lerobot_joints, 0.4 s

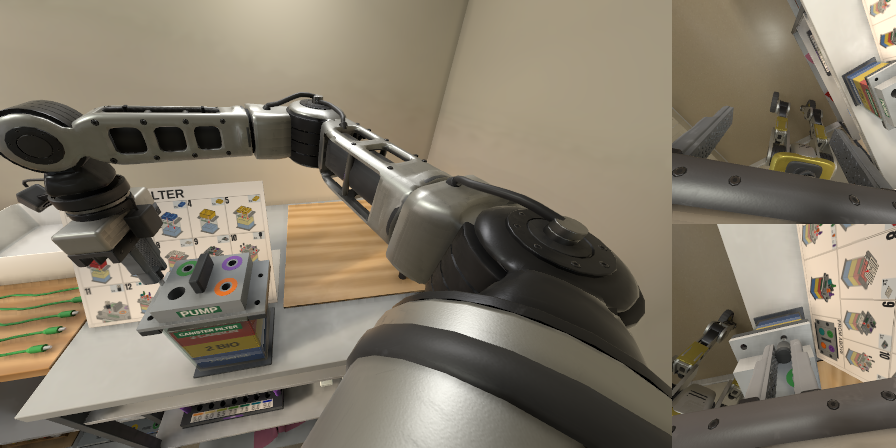R joints 96 26 -87 90 96 -96 18, 468 -90 225, -1 0 -100, 71 -70 0, 17. L joints 148 40 -115 101 134 -98 54, 362 178 417, 0 0 -100, 0 -100 0, 110. Torso joints 469. Base. Head -54 38. Camera 91 -70 505, 46 -64 -61, -81 -59 0
{"right_j1.pos": 96.3, "right_j2.pos": 26.5, "right_j3.pos": -87.2, "right_j4.pos": 89.5, "right_j5.pos": 95.9, "right_j6.pos": -95.9, "right_j7.pos": 18.3, "right_grip.pos": 15, "left_j1.pos": 148.2, "left_j2.pos": 39.9, "left_j3.pos": -115.3, "left_j4.pos": 100.7, "left_j5.pos": 134.2, "left_j6.pos": -98.0, "left_j7.pos": 54.0, "left_grip.pos": 100, "t1.pos": 468.7, "forward.pos": 0.0, "left.pos": 0.0, "turn_left.pos": 0.0, "pan.pos": -54.1, "tilt.pos": 37.9}

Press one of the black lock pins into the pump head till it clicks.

{"right_j1.pos": 94.8, "right_j2.pos": 27.1, "right_j3.pos": -87.6, "right_j4.pos": 90.7, "right_j5.pos": 94.5, "right_j6.pos": -94.4, "right_j7.pos": 18.2, "right_grip.pos": 7, "left_j1.pos": 148.1, "left_j2.pos": 40.0, "left_j3.pos": -115.3, "left_j4.pos": 100.7, "left_j5.pos": 134.2, "left_j6.pos": -98.0, "left_j7.pos": 54.0, "left_grip.pos": 100, "t1.pos": 468.7, "forward.pos": 0.0, "left.pos": 0.0, "turn_left.pos": 0.0, "pan.pos": -54.0, "tilt.pos": 37.9}
